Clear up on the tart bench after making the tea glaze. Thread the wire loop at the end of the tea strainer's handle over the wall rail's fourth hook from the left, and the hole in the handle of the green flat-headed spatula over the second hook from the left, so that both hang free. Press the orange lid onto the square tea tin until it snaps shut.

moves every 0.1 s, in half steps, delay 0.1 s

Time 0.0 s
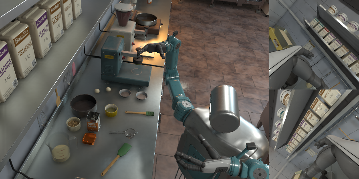C539 R533657505484497401401502516096t515488623i521606624m504606625e577730560 L561669379436499577576493564096t515512623i521394624m504394625e629726317

hold
R498502487506498501500t500506501i500494501m500494500
R494504468517496506500t500511501i500489501m500488500
R492504467517496506500t500511501i500488501m500488500
R494504482t500512500i500488500m500488500
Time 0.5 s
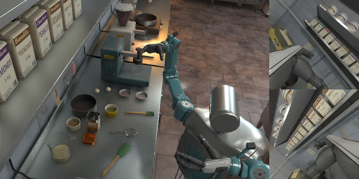C539 R532657501486504401401498514086t515496624i521596626m504598625e575728560 L561669379436499577576493564096t515512623i521394624m504394625e629726317

Rt500512500i500489500m500488500
R502500501t500512500i500489500m500488500
Rt500512500i500489500m500488500
Rt500511500i500489500m500488500
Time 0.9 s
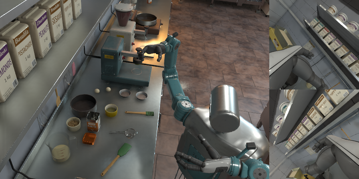C539 R532658500486506401401497514058t515510624i521582626m504583625e574727560 L561669379436499577576493564096t515512623i521394624m504394625e629726317

Rt500510500i500488500m500488500
R499500497502498501500t500509500i500494500m500495500
R500500488505496503500t500503500i500494500m500495500
R498502476509494505500t500503500m500497500
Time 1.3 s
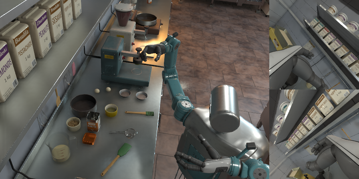C539 R532658499487506401401497513034t515522625i521571626m504571625e574727560 L561669379436499577576493564096t515512623i521394624m504394625e629726317

R500504462514490508500t500501500m500499500
R501506452517486510500t501509498i500494498m500497499
R502508443520482512500t500503500i500500499m500499500
R502512436524480515500t500501500i500502500
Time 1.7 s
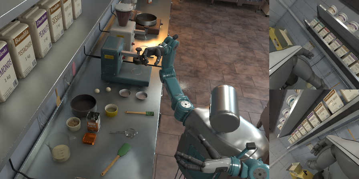C539 R533659490494517402401489504025t516527624i521565625m504568625e569724559 L561669379436499577576493564096t515512623i521394624m504394625e629726317

R504518428525476517500i500503501
R506524424525470520500
R509530424525466520500e431492472
R512534426524464522500e428494465
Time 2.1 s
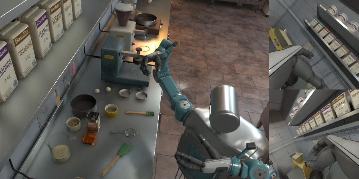C539 R534664475509535407404478482027t515526624i521568625m504568625e559720556 L561669379436499577576493564096t515512623i521394624m504394625e629726317

R516538428520460524500e427506462
R517544433516458524500e426518457
R516548442512456523500e422530450
R515550453506456525500e428546449 Le500502500
